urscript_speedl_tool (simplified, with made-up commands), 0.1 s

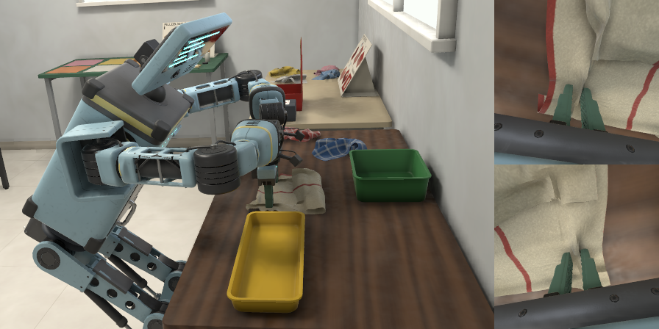R 27 632 1360, 0 100 0, -12 0 -99, 14. L 51 632 1539, 1 100 0, -13 0 -99, 14. Base. Camera 645, -2 35 93, 100 6 0

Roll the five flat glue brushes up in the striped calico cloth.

right: speedl(in_tool([-0.004, -0.005, 0.010, 0.08, 0.07, 0.01]), a=5)
right: rq_move(234)
left: speedl(in_tool([0.003, 0.007, -0.010, 0.00, -0.05, 0.00]), a=5)
left: rq_move(235)
set_base([0.000, 0.000, 0.00])
